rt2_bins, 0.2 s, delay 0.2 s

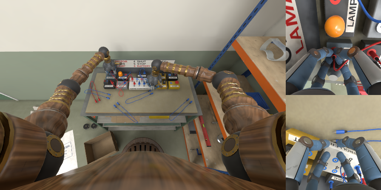R 667 -101 99, 1 0 -100, 35 94 1, 34, tips 0 -26 178, 26 0 179, 0 27 178, -26 0 179. L 851 316 90, 10 0 -99, -70 -71 -7, 6, tips 0 14 179, 11 -3 179, -1 -12 181, -15 2 179. Base. Head 0 60. Camera 105 0 919, 50 0 -87, 0 -100 0

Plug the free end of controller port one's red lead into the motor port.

0 128 128 128 128 128 128 211 128 128 128 128 128 128 128 128 128 128 128 128 128 128 123 128 128 128 255 128 128 128 128 128 128 128 128 128 128 128 128 128 128 128 128 128
